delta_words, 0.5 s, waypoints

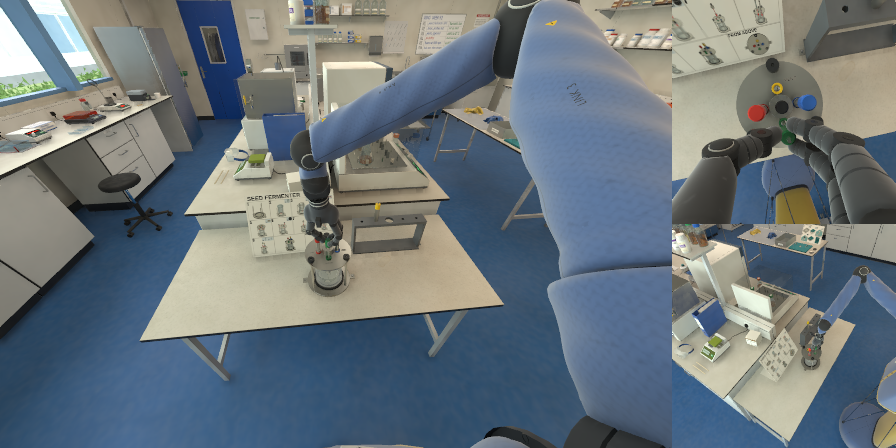R -36 558 576, 8 99 15, 99 -5 -16, 4, tips 0 -13 176, 15 12 177, -15 17 177. Base. Camera 1640, 0 65 76, 100 0 0

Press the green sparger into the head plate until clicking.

R right 1 down 53 tipaway 1 close 4t500523489i500484493m500478491 B500500500
